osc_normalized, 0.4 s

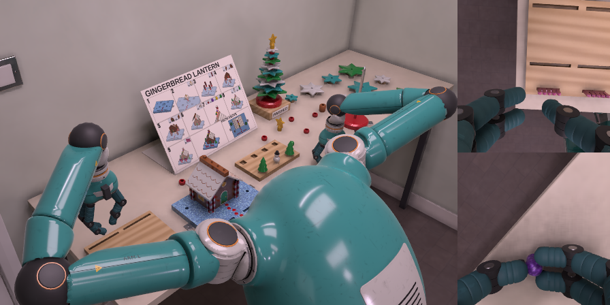R 288 -472 5, 0 0 -100, 71 70 0, 5, tips 0 -13 129, 12 9 131, -12 9 131. L 372 328 204, 1 -1 -100, 0 -100 1, 15, tips 0 16 145, 12 -16 147, -12 -16 147. Base. Camera -364 642 937, 59 -57 -58, -69 -72 0

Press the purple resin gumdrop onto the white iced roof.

[-0.001, 0.000, 0.344, 0.000, 0.000, 0.000, 1.00, 0.000, 0.000, 0.000, 0.000, 0.000, 0.000, 0.000, 0.000, 0.000, 0.000, 0.000, 0.000, 0.000, 0.000, 0.000, 0.76, 0.000, 0.000, 0.000, 0.000, 0.000, 0.000, 0.000, 0.000, 0.000, 0.000, 0.000, 0.000]
